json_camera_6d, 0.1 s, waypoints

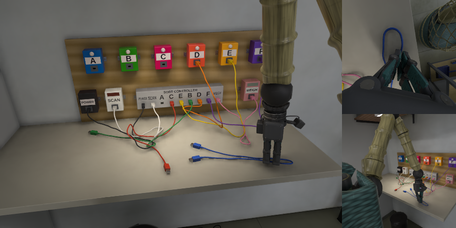R 328 144 806, 10 91 40, -41 41 -82, 4. Base. Camera 527, -3 -90 -44
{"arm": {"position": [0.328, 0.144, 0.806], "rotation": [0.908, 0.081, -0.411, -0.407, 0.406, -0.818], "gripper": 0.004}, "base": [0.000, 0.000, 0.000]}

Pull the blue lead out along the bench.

{"arm": {"position": [0.374, 0.130, 0.842], "rotation": [0.918, 0.098, -0.385, -0.389, 0.418, -0.821], "gripper": 0.000}, "base": [0.000, 0.000, -0.001]}
